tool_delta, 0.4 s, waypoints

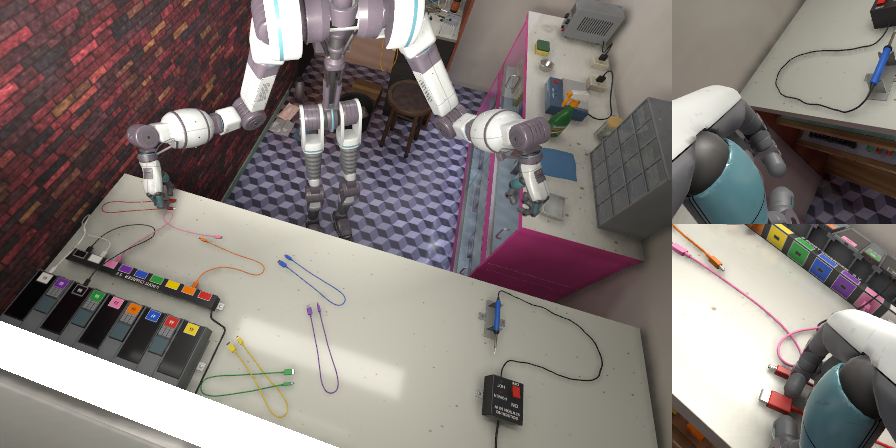R -596 1100 729, 9 100 0, -4 0 -100, 10, tips 24 37 133, 26 80 135, 8 54 93. L 646 901 605, 1 100 0, -54 1 84, 2, tips 24 -42 133, 27 -75 135, 9 -54 93. Base. Camera 1102, 4 86 50, 100 -5 0

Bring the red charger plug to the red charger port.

R499500508500500502499t500500500i499499500m500500500 L500501501500500500501t500500500i500501500m500500501 B500500501
